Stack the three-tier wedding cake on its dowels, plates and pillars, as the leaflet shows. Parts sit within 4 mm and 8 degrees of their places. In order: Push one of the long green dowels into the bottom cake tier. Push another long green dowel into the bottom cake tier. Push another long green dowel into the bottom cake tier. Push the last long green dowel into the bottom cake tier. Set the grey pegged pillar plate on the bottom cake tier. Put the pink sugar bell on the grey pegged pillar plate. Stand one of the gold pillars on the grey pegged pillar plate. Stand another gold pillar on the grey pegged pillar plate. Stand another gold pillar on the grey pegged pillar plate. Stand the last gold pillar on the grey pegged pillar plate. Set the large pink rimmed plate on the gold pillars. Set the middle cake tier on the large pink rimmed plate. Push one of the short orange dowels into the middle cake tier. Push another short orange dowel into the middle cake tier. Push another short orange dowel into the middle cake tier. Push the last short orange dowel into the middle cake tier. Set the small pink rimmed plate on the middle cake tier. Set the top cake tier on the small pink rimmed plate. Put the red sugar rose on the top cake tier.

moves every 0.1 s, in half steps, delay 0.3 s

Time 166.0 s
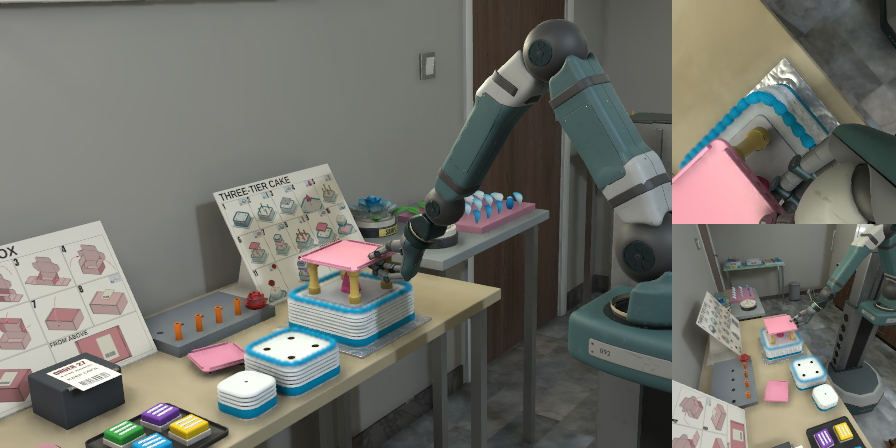C514 R514619644422517560522598501003t516536624i524555625m506553625e585513571

Ri500509500
Ri499502500
hold
Ri500499500
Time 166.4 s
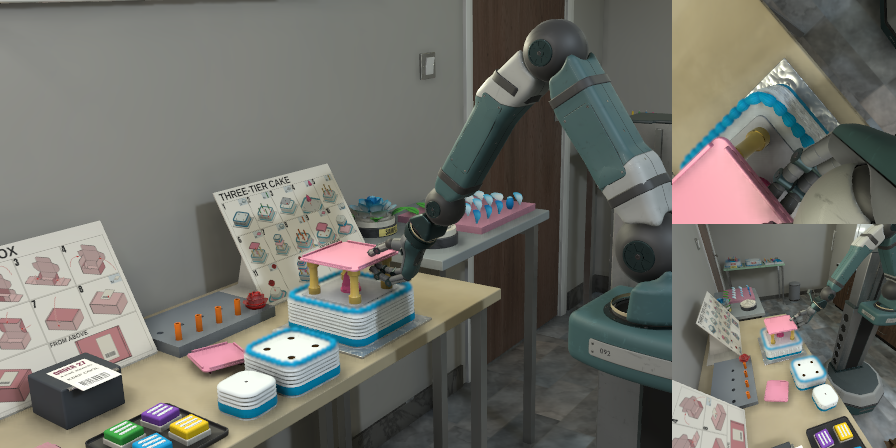C514 R514619645422517560522598501024t515527624i525567625m506566625e585513571

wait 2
R512500486
R527500473
R532496466
R530490468502498498500
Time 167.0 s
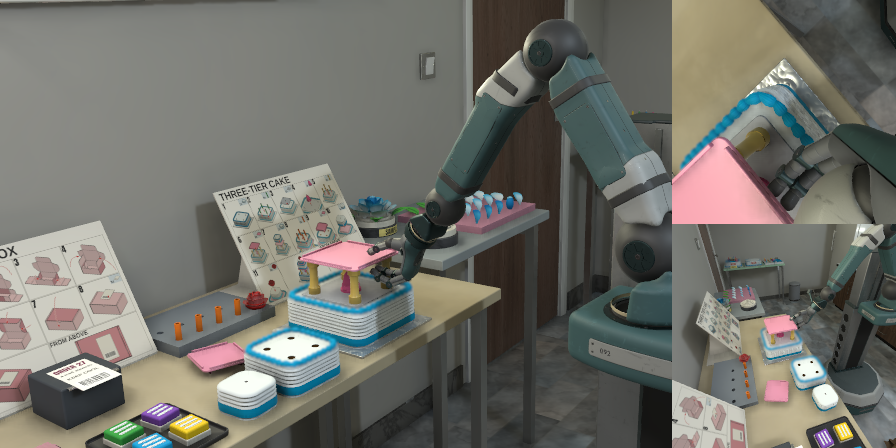C514 R514619645422517560522598501025t515527624i524567625m506567625e585513571

R524476479511484489500
R517462488522472479500
R513452492527464473500
R510448497528460468500
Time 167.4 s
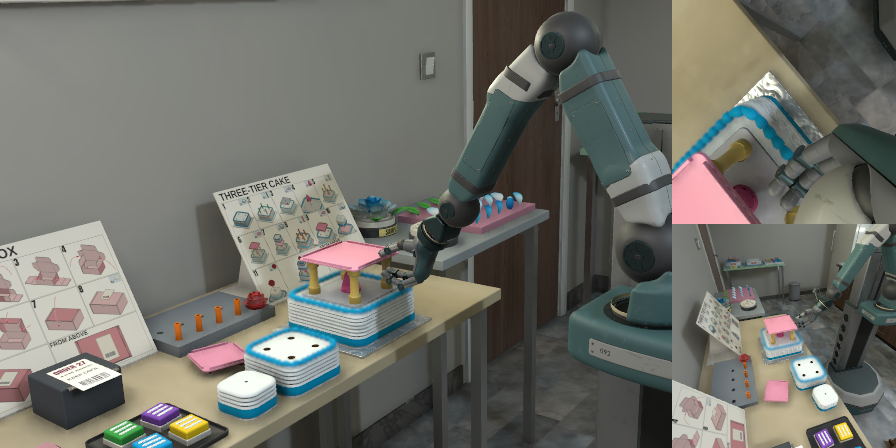C514 R521617637421517558524597503025t515527624i524567625m506567625e591509566

R506458501528458466500
R504470503526458465500
R502478504524456463500
R500482504522456463500
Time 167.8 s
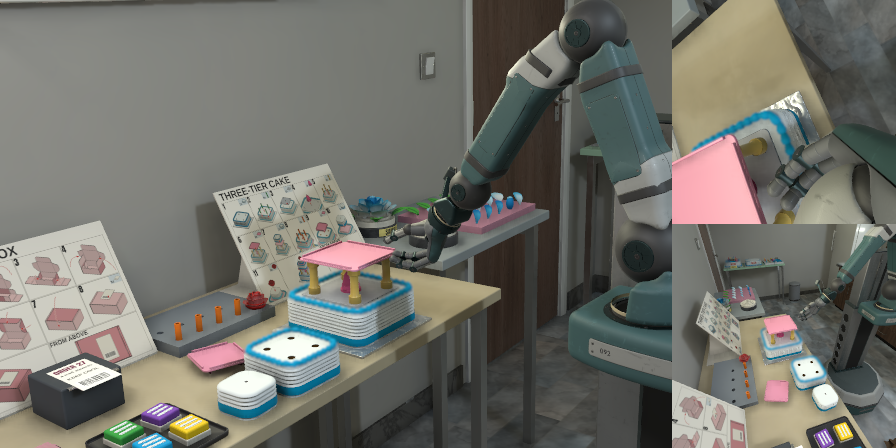C514 R523607635411525539539587531025t515527624i524567625m506567625e598505559

R498484504522456465500
R498484504522454465500
R498484504520454465500
R497486504518454468500
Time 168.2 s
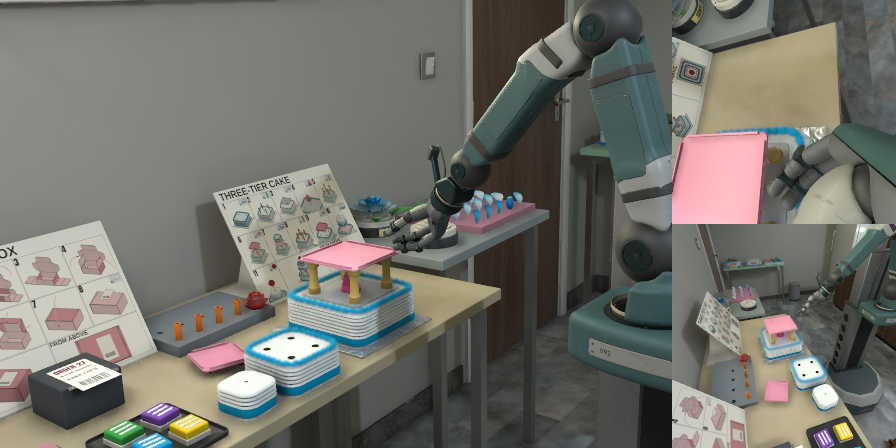C514 R523603635412546516545567560025t515527624i524567625m506567625e601504557

R496488502517456470500
R496488502515458472500
R496490502512466478500
R496494500508476485500
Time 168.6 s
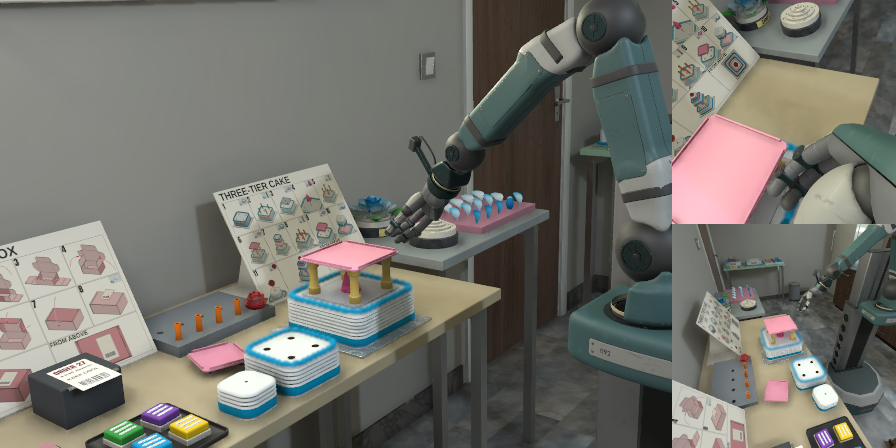C514 R523601635425566495534545582025t515527624i524567625m506567625e601504557

R498498500505488493500
R500500500502496498500
hold
hold
